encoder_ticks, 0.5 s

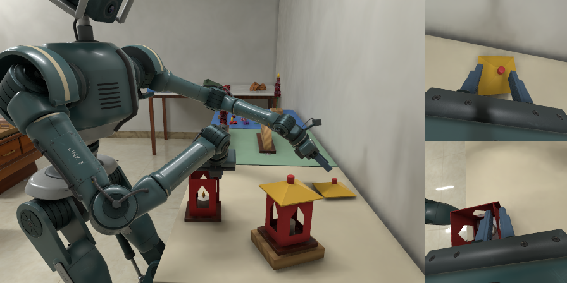R joints 42 11 -59 98 -111 78 -40, 355 117 123, -19 63 -75, 95 30 0, 14. L joints 58 45 -70 67 -142 41 48, 684 371 97, 72 11 -68, 17 -99 2, 50. Torso joints 383. Base. Camera 621 -727 510, -30 91 -30, 95 31 -1
2522,2169,1380,3165,789,2933,1590,14,2712,2557,1257,2814,430,2511,2599,50,383,0,0,2048

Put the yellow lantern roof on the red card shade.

2566,2201,1422,3219,845,2987,1627,30,2712,2557,1257,2814,431,2511,2599,50,383,0,0,2048
